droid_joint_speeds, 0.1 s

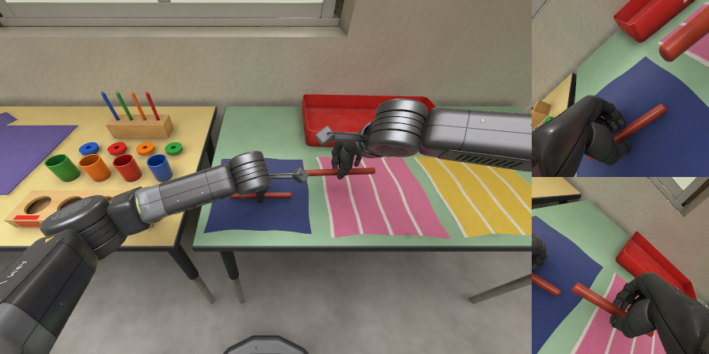R joints -65 131 71 115 62 -67 74, 524 -185 122, 0 -1 -100, 100 1 0, 13, tips 15 31 125, 22 58 125, 5 60 125, -12 60 122, -28 57 109. L joints 71 20 -74 101 31 -90 73, 528 15 18, 0 0 -100, -100 0 0, 27, tips 15 -26 124, 21 -68 125, 4 -67 125, -13 -69 122, -28 -71 110. Torso joints 206. Base. Head 0 40. Camera 142 -1 512, 68 0 -74, 0 -100 0

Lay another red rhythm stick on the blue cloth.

[0.00, 0.00, 0.00, 0.00, 0.00, 0.00, 0.00, 1.00, 0.000, 0.000, 0.000, 0.000, 0.000, 0.000, 0.000, 0.000, 0.000, 0.000, 0.000, 0.000, 0.000, 0.000, 0.000, 0.05, 0.00, 0.04, 0.03, 0.05, -0.06, -0.02, 0.71, 0.000, 0.000, 0.000, 0.000, 0.000, 0.000, 0.000, 0.000, 0.000, 0.000, 0.000, 0.000, 0.000, 0.000, 0.000, 0.000, 0.000, 0.000, 0.00, 0.00, 0.00]
